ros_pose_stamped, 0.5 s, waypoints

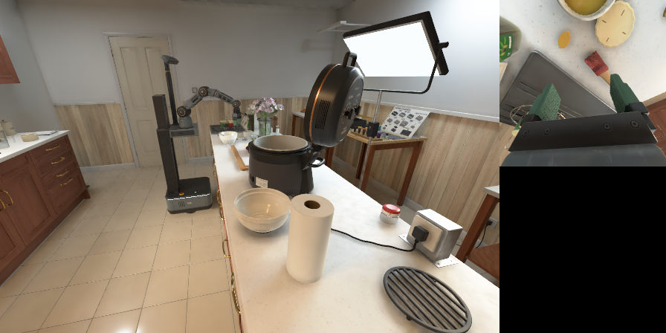R 574 -237 114, 0 1 -100, -58 -81 -1, 83. Base. Camera 204 -2320 545, 21 89 -40, 97 -24 -1
pose: {position: {x: 0.5743, y: -0.2375, z: 0.1139}, orientation: {x: -0.952, y: 0.307, z: 0.000, w: 0.004}}
gripper: {position: 0.0831}
base: {forward: 0.0000, left: 0.0000, turn_left: 0.000}

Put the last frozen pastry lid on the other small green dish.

pose: {position: {x: 0.5800, y: -0.3268, z: 0.0620}, orientation: {x: -0.965, y: 0.261, z: -0.004, w: 0.000}}
